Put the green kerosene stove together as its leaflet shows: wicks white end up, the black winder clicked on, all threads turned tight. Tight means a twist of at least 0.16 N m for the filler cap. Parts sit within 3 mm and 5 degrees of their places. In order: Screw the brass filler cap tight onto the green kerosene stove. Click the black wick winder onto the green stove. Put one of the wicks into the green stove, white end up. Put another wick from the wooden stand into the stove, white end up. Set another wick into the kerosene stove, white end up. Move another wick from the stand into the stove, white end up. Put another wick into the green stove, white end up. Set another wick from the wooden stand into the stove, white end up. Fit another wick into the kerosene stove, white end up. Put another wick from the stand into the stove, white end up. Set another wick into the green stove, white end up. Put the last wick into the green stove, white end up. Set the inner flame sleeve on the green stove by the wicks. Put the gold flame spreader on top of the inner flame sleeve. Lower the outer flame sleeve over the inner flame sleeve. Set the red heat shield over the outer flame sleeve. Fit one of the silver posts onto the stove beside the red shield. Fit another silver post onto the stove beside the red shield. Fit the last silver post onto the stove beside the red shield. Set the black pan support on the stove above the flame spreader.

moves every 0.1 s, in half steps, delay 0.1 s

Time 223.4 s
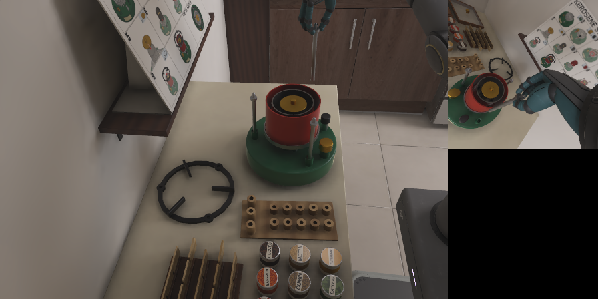C545 R544606449500600500403500475011t513528604i520551605m505551605e590586389

R513608524500486500500
R503604514500488500500t500510497m500494497
R497594508501490498500
R496574505
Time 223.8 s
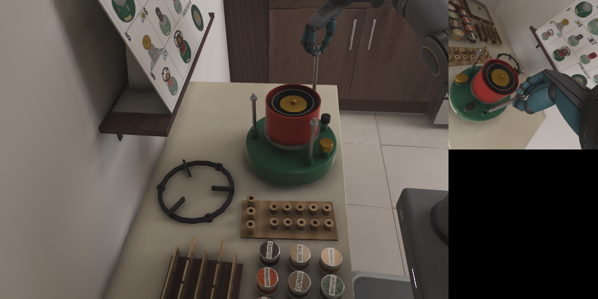C545 R547623453500600500406500467011t513528604i520551605m505551605e590588390

R497554503501494498500
R497534501
R498520499
hold
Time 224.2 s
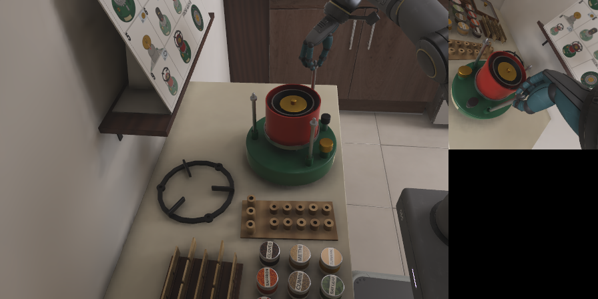C545 R546632454500600500407500464011t513528604i520551605m505551605e588589390

hold
hold
hold
hold
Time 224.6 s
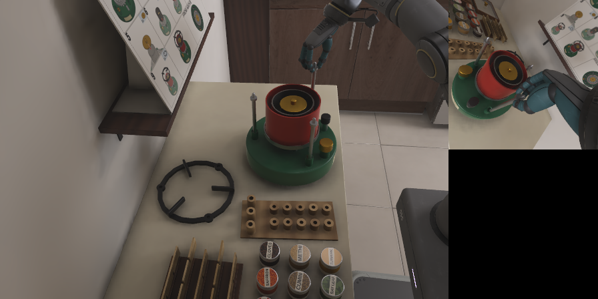C545 R546633454501600500407500464011t513528604i520551605m505551605e588589390

hold
hold
R497506497
R496512494
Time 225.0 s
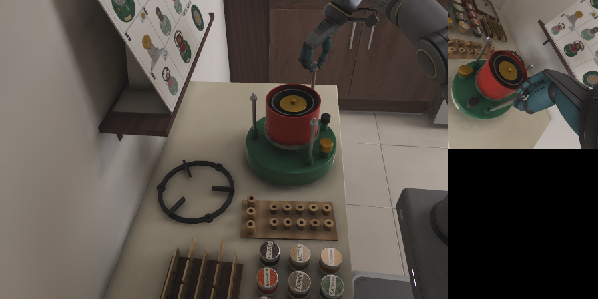C545 R546633454501600500407500464011t513528604i520551605m505551605e588589390

R496516492
R498514495
R499512497
R498510499
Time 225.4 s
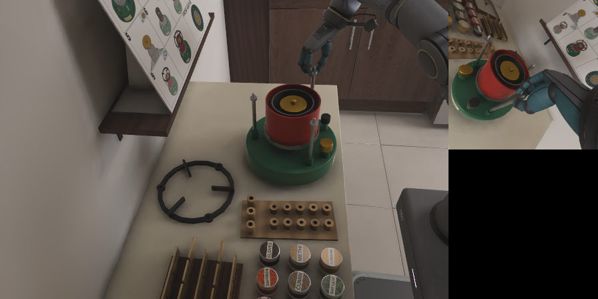C545 R546636453501600500407500464011t513528604i520551605m505551605e588588389

R498508499
hold
hold
hold
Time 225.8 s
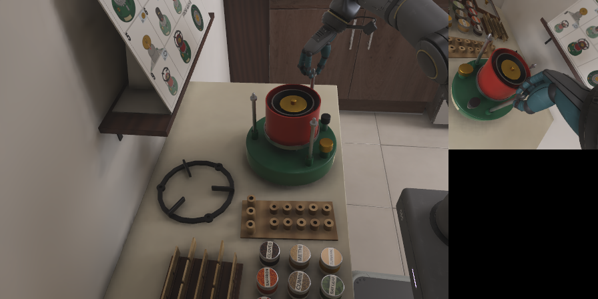C545 R546637453501600500407500464011t513528604i520551605m505551605e588588389

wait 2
R501506503
R501514503
R502522505
R501526503
R501524503e491506501
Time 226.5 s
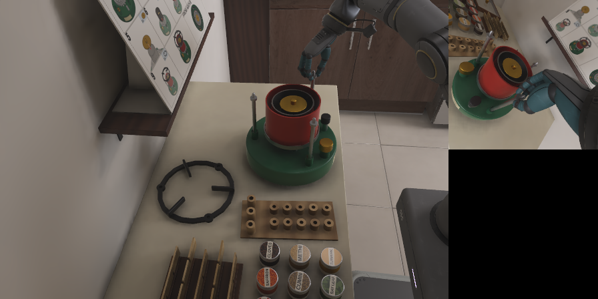C545 R546640453501600500407500464011t513528604i520551605m505551605e587588390

R499518502
hold
hold
hold
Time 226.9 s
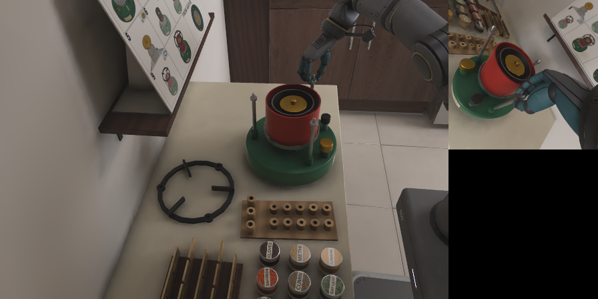C545 R546642453500600500407500464011t513528604i520551605m505551605e586589390

hold
hold
hold
R499502497
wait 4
Rt500505498i499497499m500498499
R499496502t500501500i500500501m500499500
R499482502t500499500i500501500m500501500
